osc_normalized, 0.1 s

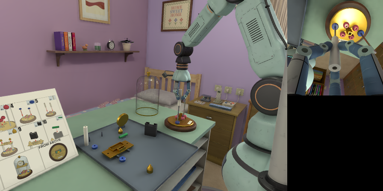R 417 -122 1036, -2 0 -100, -4 -100 0, 12, tips 0 -14 146, 13 7 146, -12 6 147. Base. Camera -67 681 1298, 66 -70 -27, -72 -69 3

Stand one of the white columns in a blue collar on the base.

[0.001, 0.000, -0.078, 0.000, 0.000, 0.000, 1.00, 0.000, 0.000, 0.000, 0.000, 0.000, 0.000, 0.000, 0.000, 0.000, 0.000, 0.000, 0.000]
